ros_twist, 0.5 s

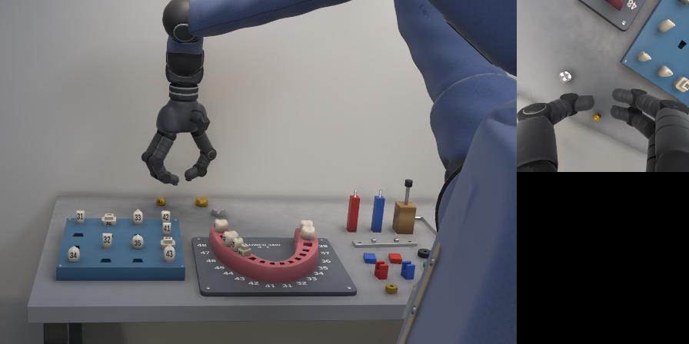R 715 -725 888, 0 0 -100, 59 81 0, 25, tips 0 -24 159, 15 23 160, -15 23 161. Base. Camera 95 777 1420, 27 -92 -30, -95 -31 7

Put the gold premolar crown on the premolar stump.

twist: {linear: {x: 0.106, y: -0.095, z: -0.079}, angular: {x: 0.01, y: 0.00, z: -0.32}}
gripper: {position: 0.025}
thumb: {thumb_x: 0.000, thumb_y: 0.000, thumb_z: 0.000}
index: {index_x: 0.000, index_y: 0.000, index_z: 0.000}
middle: {middle_x: 0.000, middle_y: 0.000, middle_z: 0.000}
cmd_vel: {linear: {x: 0.000, y: 0.000}, angular: {z: -0.002}}
